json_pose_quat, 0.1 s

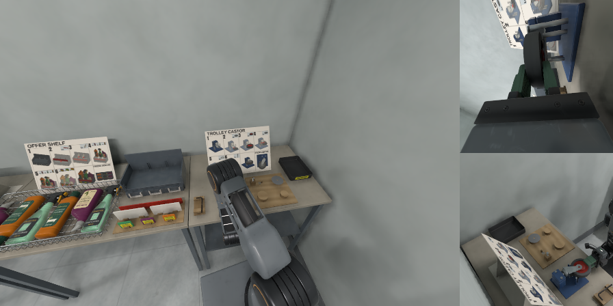R 485 15 887, 98 -17 6, 6 -1 -100, 24. Base. Camera 22 141 1582, 74 -23 -63, -30 -96 0
{"arm": {"position": [0.485, 0.015, 0.887], "rotation": [0.470, -0.440, 0.526, -0.556], "gripper": 0.024}, "base": [0.000, 0.000, 0.000]}

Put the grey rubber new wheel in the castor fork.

{"arm": {"position": [0.485, 0.014, 0.887], "rotation": [0.470, -0.440, 0.525, -0.556], "gripper": 0.018}}
